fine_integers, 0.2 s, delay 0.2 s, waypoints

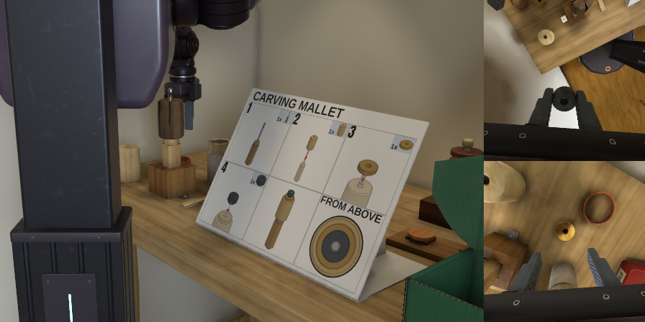R 509 -130 122, 1 0 -100, 93 -36 1, 62. L 377 59 422, 0 0 -100, -99 -12 0, 30. Base. Camera -1010 -226 470, 96 -3 -27, -3 -100 1
50852,-13036,12190,25906,17708,133,6190,37700,5906,42175,23444,-20850,6,3004,0,0,0

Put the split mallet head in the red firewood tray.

48279,-14950,21434,24505,19570,58,6990,37734,5913,42206,23450,-20853,9,2039,-35,10,-1
